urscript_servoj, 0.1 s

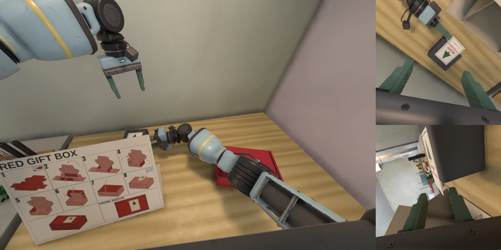R joints 74 -4 -56 42 118 -54 2, 569 161 90, -2 97 -25, 0 -25 -97, 36. L joints 133 17 -102 56 111 -98 -110, 610 159 353, 0 -1 -100, -53 85 -1, 80. Torso joints 453. Base. Camera 168 -9 574, 73 -7 -68, -10 -100 0
servoj([1.2901, -0.0628, -0.9805, 0.7287, 2.0550, -0.9354, 0.0348]) # right
rq_move(172) # right
servoj([2.3237, 0.3052, -1.7761, 0.9754, 1.9306, -1.7019, -1.9268]) # left
rq_move(69) # left
set_torso([0.453])
set_base([0.000, 0.000, 0.0000])

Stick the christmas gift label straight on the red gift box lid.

servoj([1.3026, -0.1248, -0.9697, 0.6375, 2.0527, -0.9384, -0.0058]) # right
servoj([2.3231, 0.3043, -1.7762, 0.9743, 1.9306, -1.7019, -1.9270]) # left
set_base([0.000, 0.000, 0.0001])
